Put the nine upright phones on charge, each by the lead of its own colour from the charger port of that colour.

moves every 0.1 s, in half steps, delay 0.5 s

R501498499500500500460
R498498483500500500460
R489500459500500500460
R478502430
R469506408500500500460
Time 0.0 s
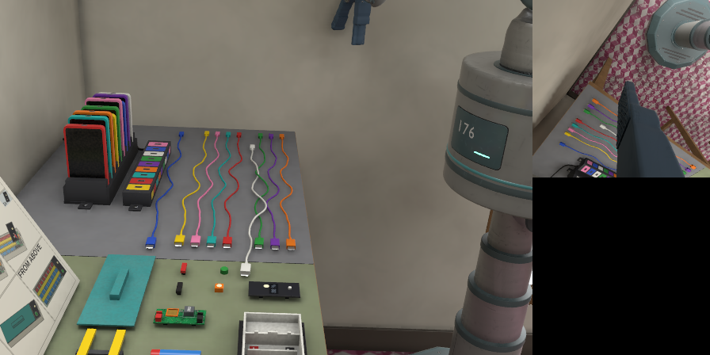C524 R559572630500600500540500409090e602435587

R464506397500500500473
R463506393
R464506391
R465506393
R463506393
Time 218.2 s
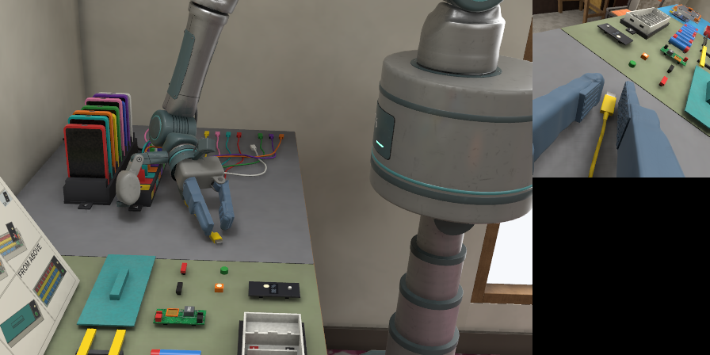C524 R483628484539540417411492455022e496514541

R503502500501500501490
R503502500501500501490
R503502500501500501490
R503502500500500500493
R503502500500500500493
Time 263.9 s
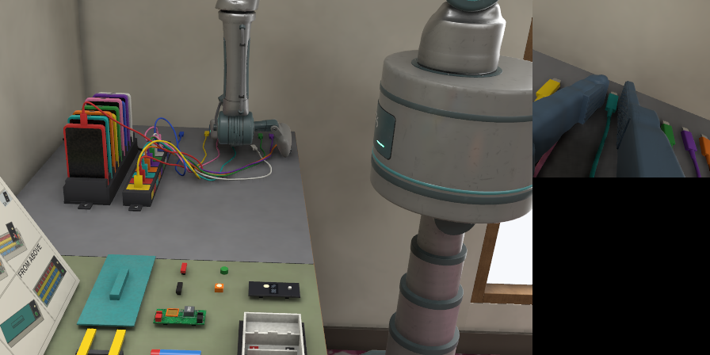C524 R485630629495532595599492508016e498515566

R502440496
R493420487494500500500
R487422474487502501500
R471426451473502498500
R458432429461502496500
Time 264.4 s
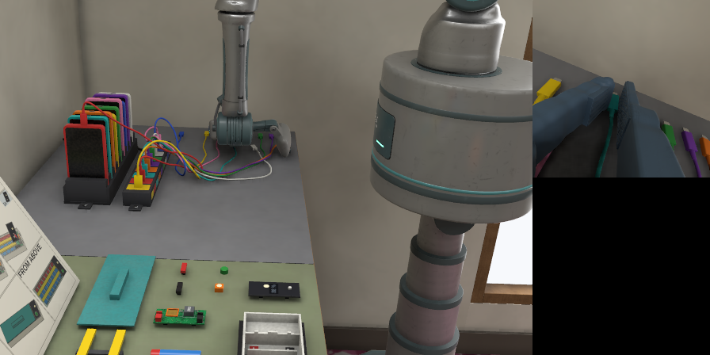C524 R485629629496532595599490508010e498514566

R450436418452504496500
R449436413451504497500
R446436413451502497500
R445436412451502497500
R445438412451502497500
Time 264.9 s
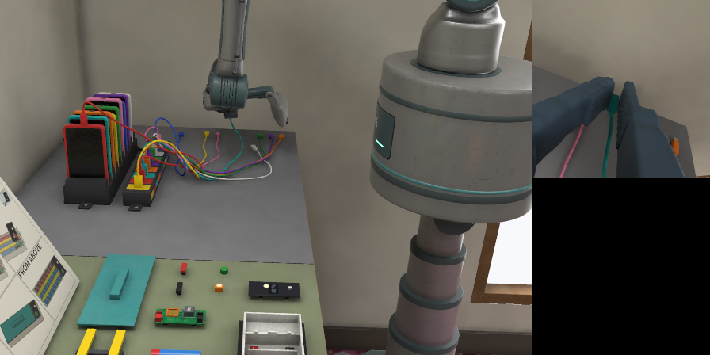C524 R480612622496545589599490509010e501494562

R445438412449502498500
R445442409449502498500
R444446405448504497500
R441456399449502495500
R438462396451502497500
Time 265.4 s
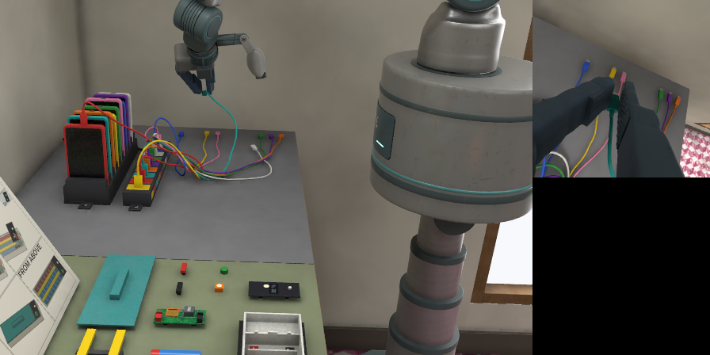C524 R466595598501580560599490511010e515462554

R438474393455502498500
R438482393458502499500
R440490392459502497500
R440496392459502497500
R440500392459502497500
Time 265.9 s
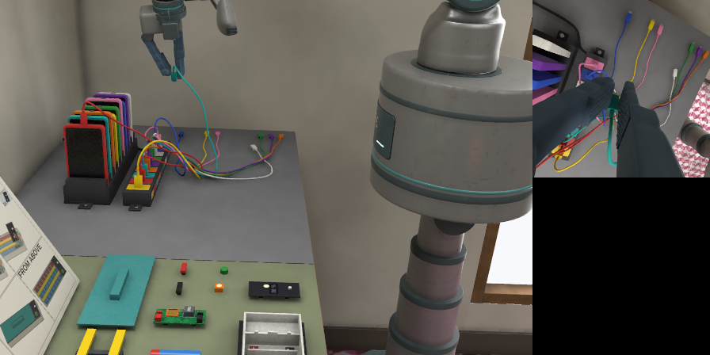C524 R453583575505597525599491513010e520456553

R440502398460502499500
R439506417467502500500
R438510440476502501500
R445516467486500500500
R455518487494500500500
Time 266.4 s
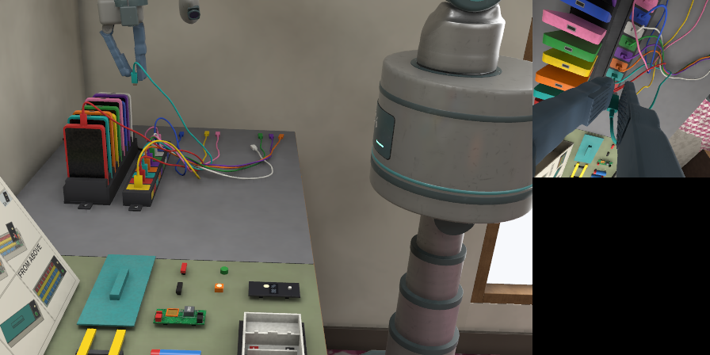C524 R436580545509599487599493514010e512466550

R473512498
hold
hold
hold
hold
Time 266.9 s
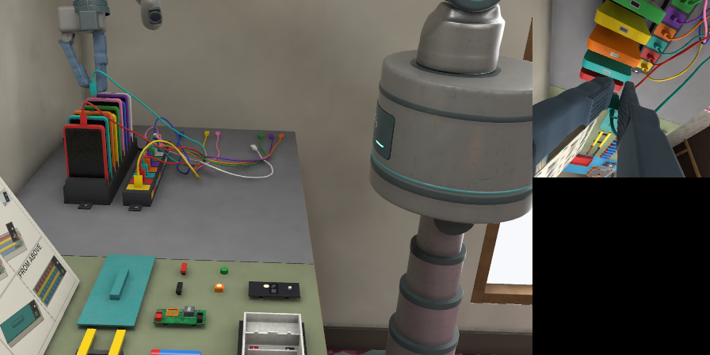C524 R422582532510595470599494515010e504481549

R503516500509502497500
R504532499516502496500
R506536497513502496500
R504524499507500499500
R504516502
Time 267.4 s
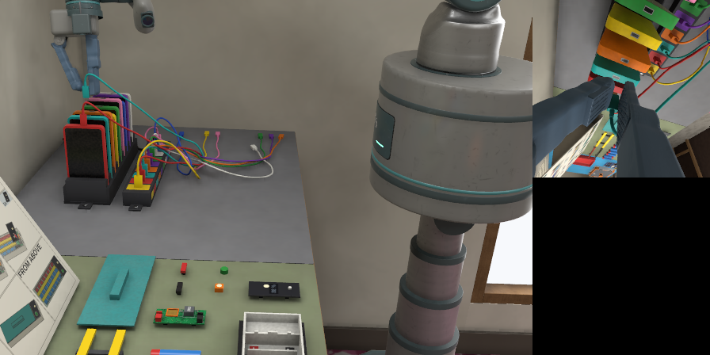C524 R420583532510595470599495515010e502486549

R503512500
hold
R504504499
R504504496494500500500
R503506494489500500500
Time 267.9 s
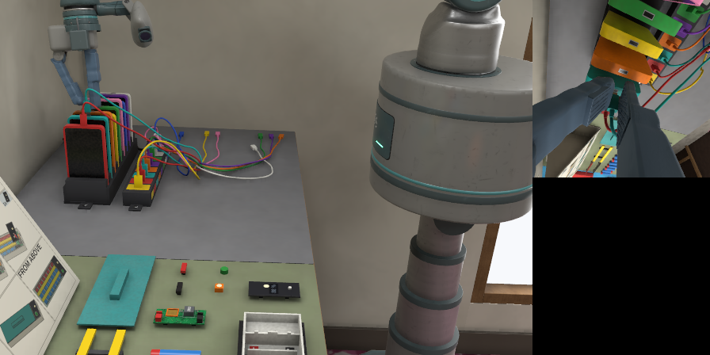C524 R420591532512597478599491513010e500490547

R504506496489500500500
hold
hold
R504512499
R504520499
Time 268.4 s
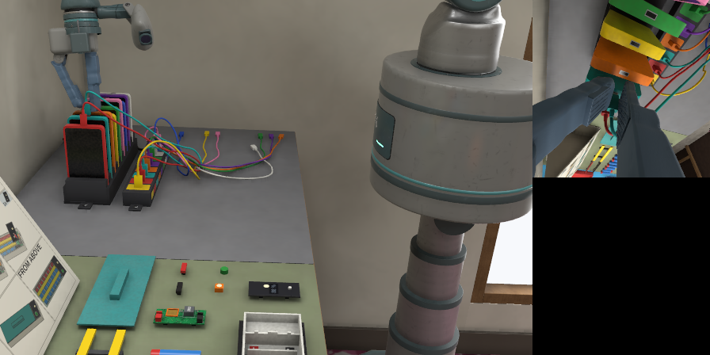C524 R420591531511596474599492514010e500491548

R504520499
R504512499
R504508499
R504504499
R504502499
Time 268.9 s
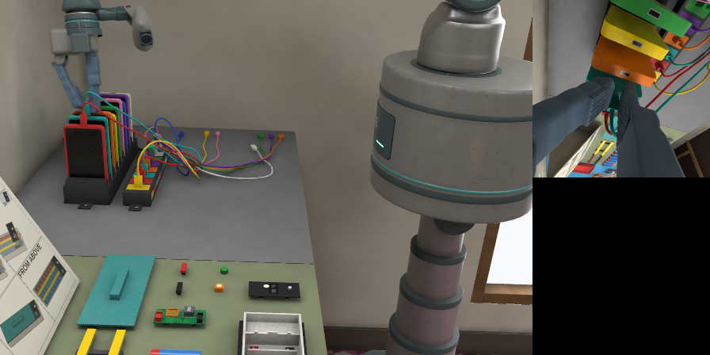C524 R420592531511595471599493514010e500492548

hold
hold
R504502499501502499510
R504502499501500499507
hold
hold
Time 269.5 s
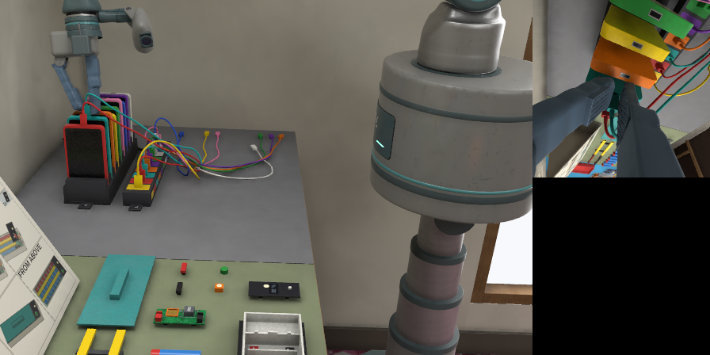C524 R420593531511595471599493514010e500493548

R503492500
R503478500
R503454500
R504432502
R519430515503502500500
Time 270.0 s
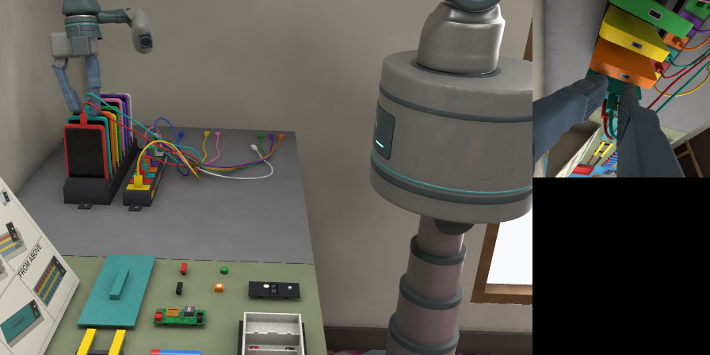C524 R420593531512595472599492514017e500493548

R543444537507502502500
R566468556511502500500
R581492569514502500500
R588512577516502499500
R588518579517504501500
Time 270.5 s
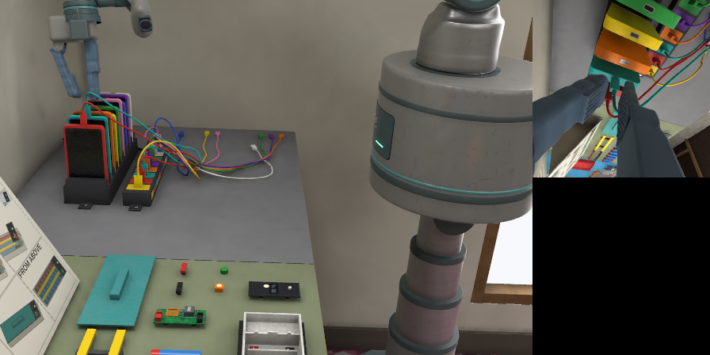C524 R421582532512595472599492513017e502485548

R588516579518504499500
R589516578518502499500
R589516578517502498500
R589518578517502498500
R587520578518504499500
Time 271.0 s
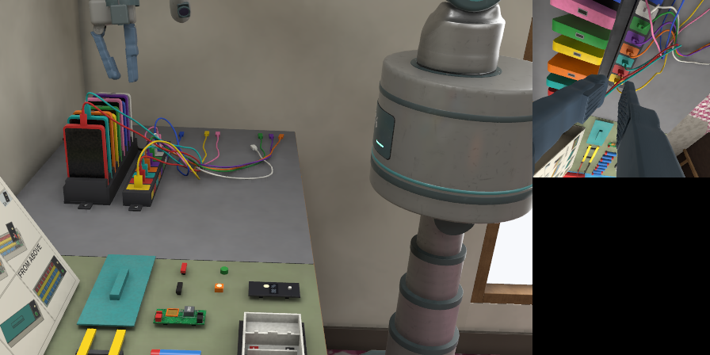C524 R440581550509598483599492510017e513465554

R587524578523504501500
R585530579533506500500
R585536579541508500500
R584538578547508500500
R582540576550508500500
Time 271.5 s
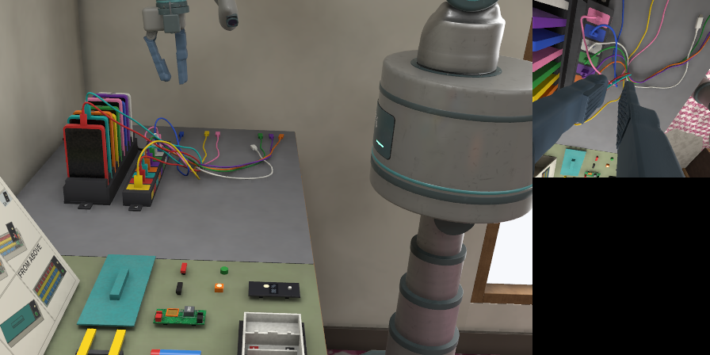C524 R460585568509600496599491506017e521456559

R582542576552510500500
R580542576552510500500
R580542576552510500500
R580542576552508503500
R577544573549508503500
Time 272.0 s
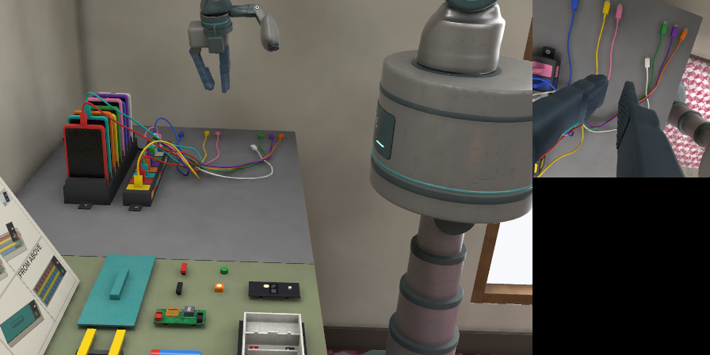C524 R483596591509595531600492496017e525452562

R568548567544508503500
R562552560537506501500
R555558550528504501500
R545554540520504501500
R534544531514502500500
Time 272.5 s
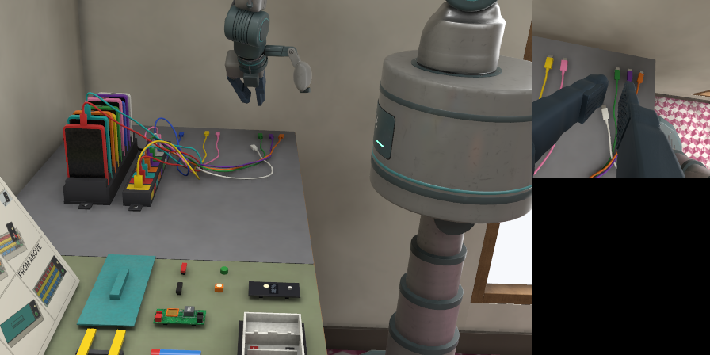C524 R502606609510576564599498487017e517462563

R523528519510500502500
R512512507
hold
hold
hold
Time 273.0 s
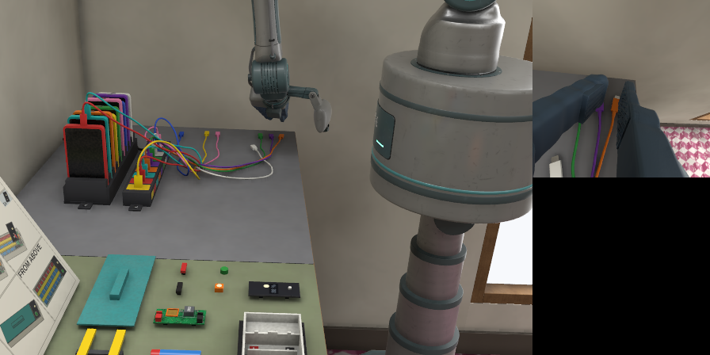C524 R515619623513558580598503482017e505485571

R485510487
R470522476500498500500
R465526475
R475522479500498500500
R490520490500498500500
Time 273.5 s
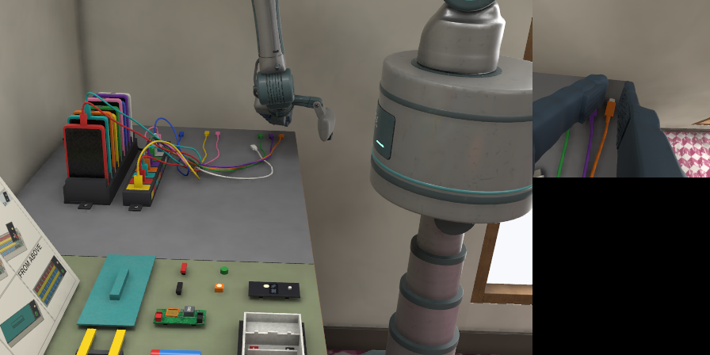C524 R517622625513556582598504482017e504492573

R497520497
R511514509
R519504515
R526498519
R525496518
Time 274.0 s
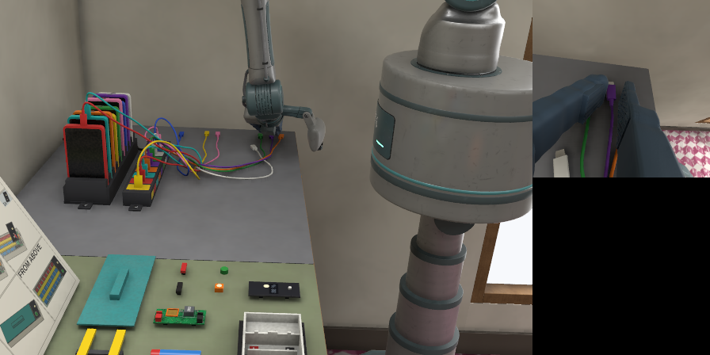C524 R511628620512556582599503483017e501497568

R517496512
R508496506
R503484500503502497500
R506472500506502495500
R518474499517502486500
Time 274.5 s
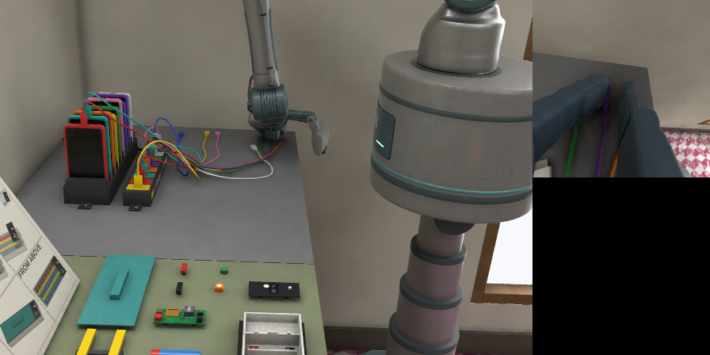C524 R514630624511556582599504484017e501500571

R531486498529504478500
R533494497532506476500
R526494498526506481500
R517494501515502489500
hold
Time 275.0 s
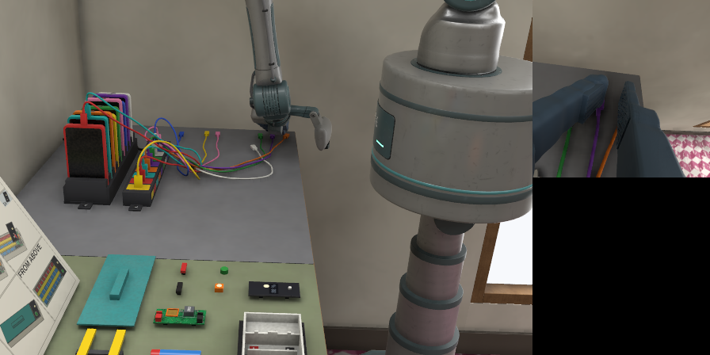C524 R517626625514551585599500483017e501499572

R504498499501500499500
hold
hold
R498500504500510500500
R497502508500520500500
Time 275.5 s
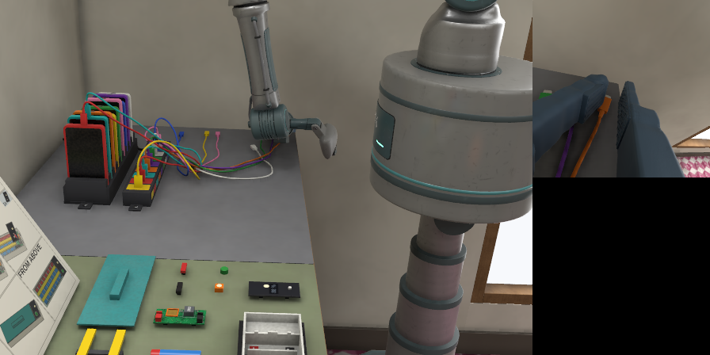C524 R522626625523533592597490479017e498510568

R495506510501518501500
R498508504
R501510499
R501510499
R501512499
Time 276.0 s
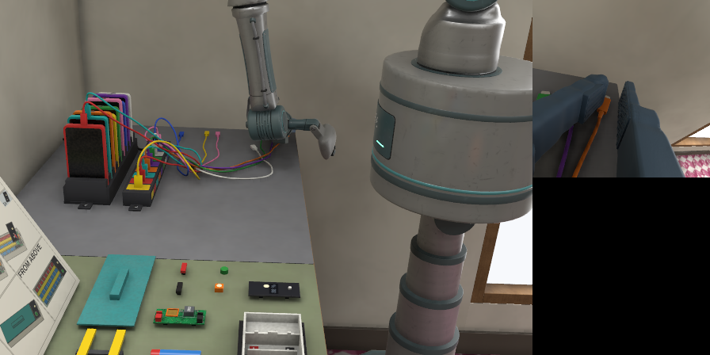C524 R521626626527532591596490475017e498511568

R501512499
hold
hold
hold
R503496500494500497500
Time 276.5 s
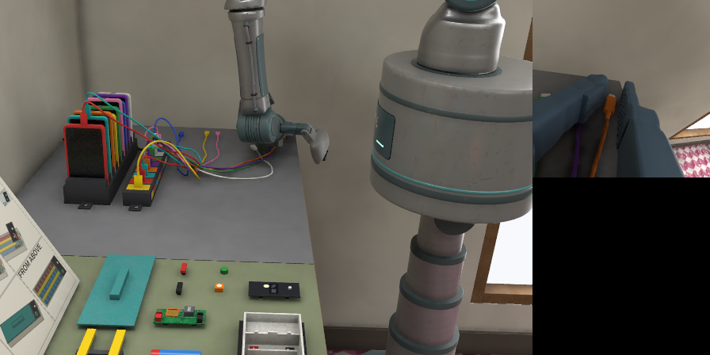C524 R521629627532532589595491469017e499514569

R504484504492500500500
R502482517481502512500
R503488527474502525500
R502496528472502529500
R501502521477502522500
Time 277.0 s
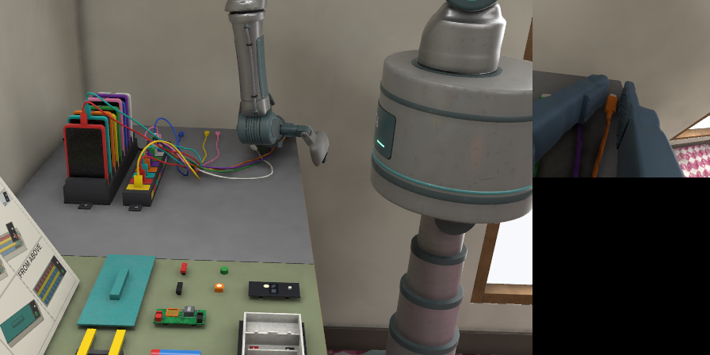C524 R521629627532532589595492469017e499514569

R500510511487502512500
R498518504
R490514501
R477504502
R472498493
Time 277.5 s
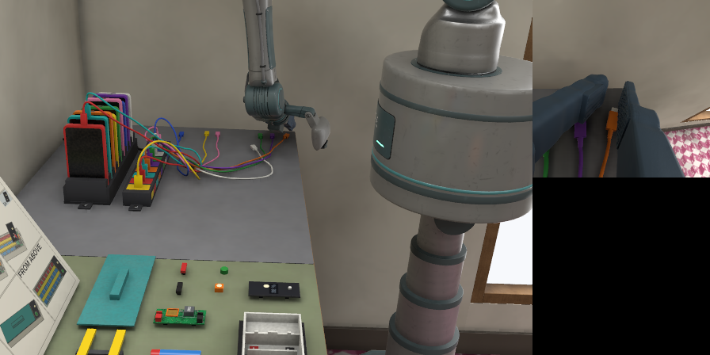C524 R521627632526552581595501469017e503501578

R472498485
R472496479
R474496478
R474498478
R478498479
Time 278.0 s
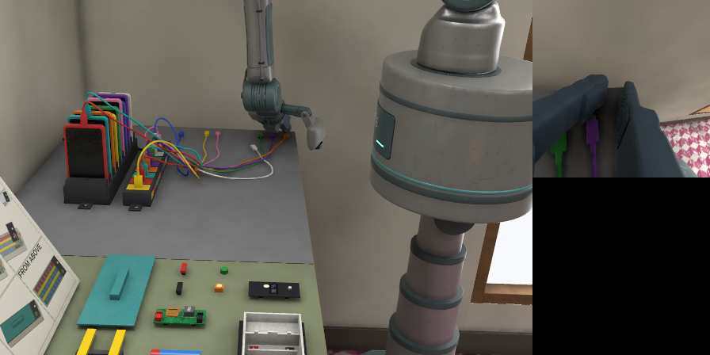C524 R517630634525556579595503468017e504500581

R485498487
R496496493
R510484496503498497500
R523472498509498492500
R540474496518500481500
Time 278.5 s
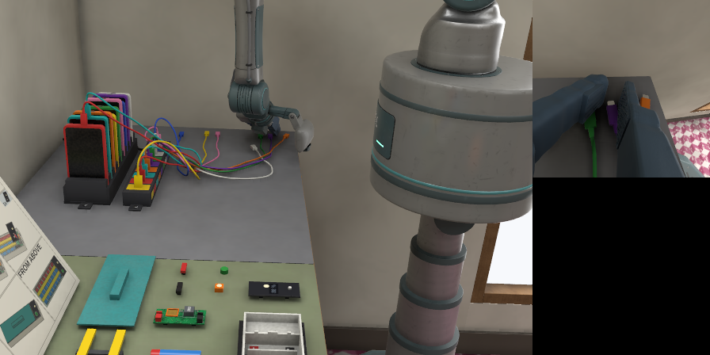C524 R510630628525555579595503468017e502500574

R553488495526500473500
R553498495525500474500
R540502496520498481500
R523506498
R509514497504500496500
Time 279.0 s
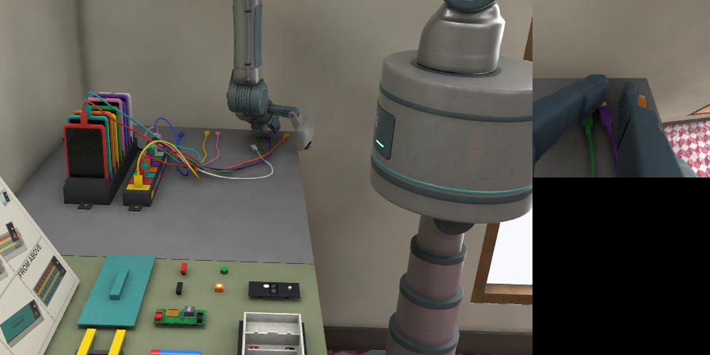C524 R513626627528549583595499468017e501500572

R501514499
R501514499
R501508499
hold
hold
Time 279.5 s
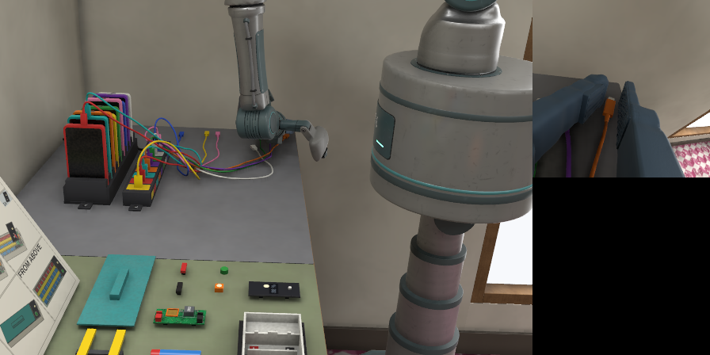C524 R521628627533533589594490468017e499513570

R501502499500500500483
hold
hold
hold
hold
hold
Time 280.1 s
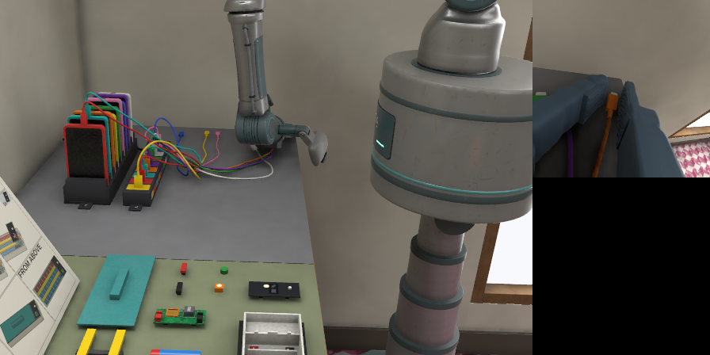C524 R521630627533532589594491468017e498515570

hold
hold
R504470499
R502440496497500500500
R488422490493500501500
R471424478489498502500
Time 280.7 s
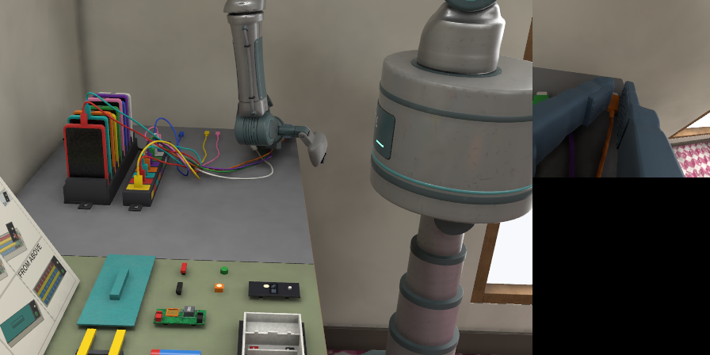C524 R520630627533531589594491468010e498515569

R446432463479496504500
R425440449467494503500
R413446442462494506500
R409448440460494507500
R407450439460494507500
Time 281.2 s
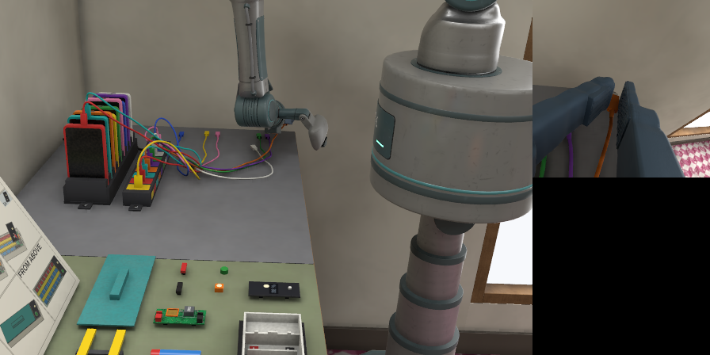C524 R519619626533535588595490469010e500504569

R407450439459494506500
R407450439459494506500
R407448439460494507500
R409448438460492507500
R409448438460492507500
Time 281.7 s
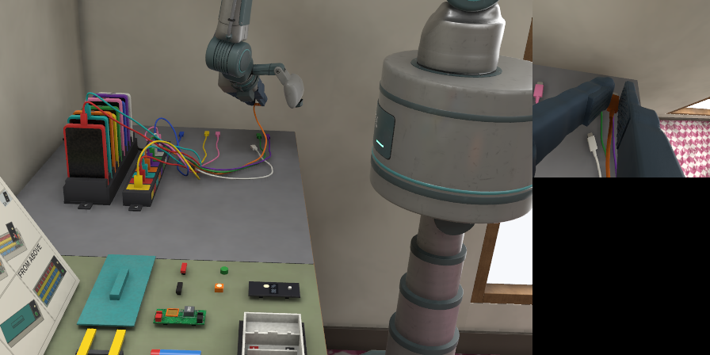C524 R497604610526563573597485479010e509472559

R409450435460494507500
R410452430459494506500
R412460423457492507500
R415466418457492507500
R418474410457494507500
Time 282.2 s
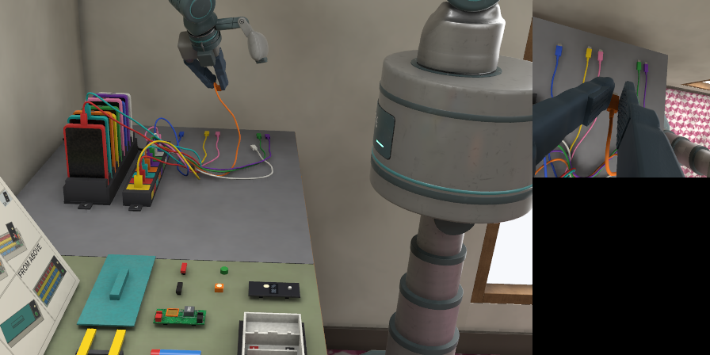C524 R473591594519586548598483491010e517459556

R421482404456494506500
R426490400454492507500
R430496396454492507500
R433498393457494507500
R434502397459494506500
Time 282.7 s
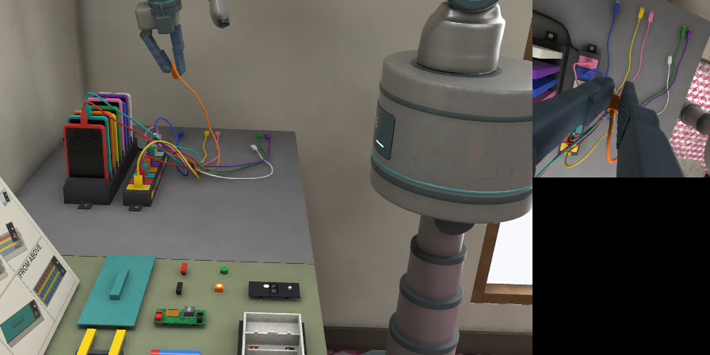C524 R453582576513597519599486501010e518458556

R435506416464496506500
R437512441474498505500
R443516468486500502500
R454518489
R473512498
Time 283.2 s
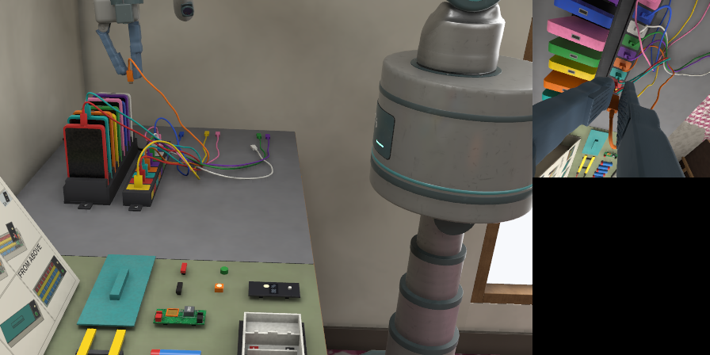C524 R435580550509598483599493512010e512467554

hold
hold
hold
hold
R503516500503500500500
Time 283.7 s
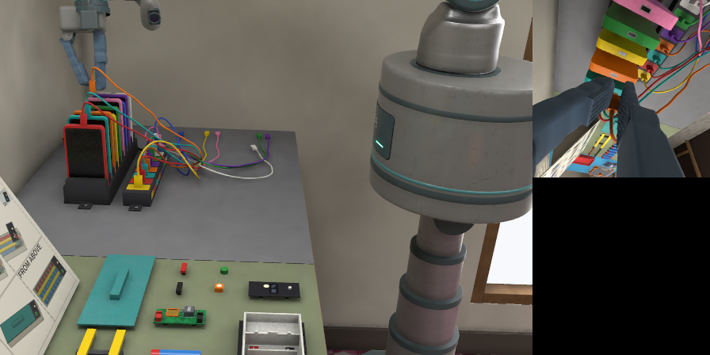C524 R420583539508595468599496515010e503483554

R503532500507500502500
R504536499507500502500
R504526499
R503518500
R503512500
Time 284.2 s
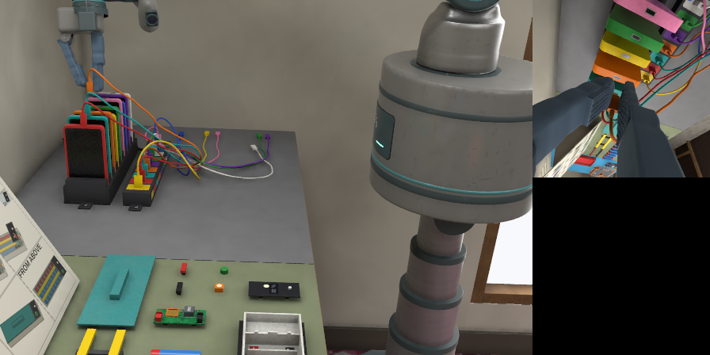C524 R420584539508595468599497514010e503485554

R503506500
R504504499
R504504496
R504506493499500499500
R504506493
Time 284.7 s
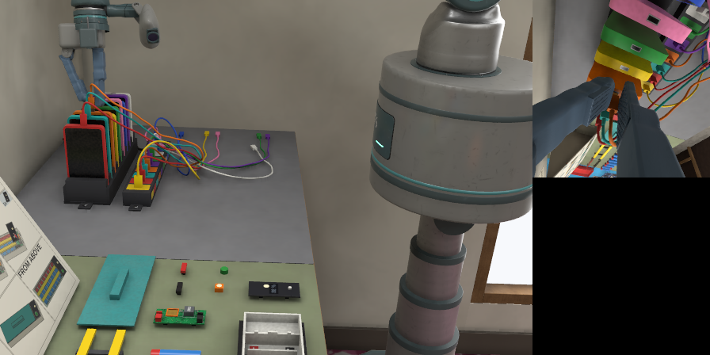C524 R420591540507596472599497514010e501488553

hold
hold
R504514499
R504520499
hold
R503512497
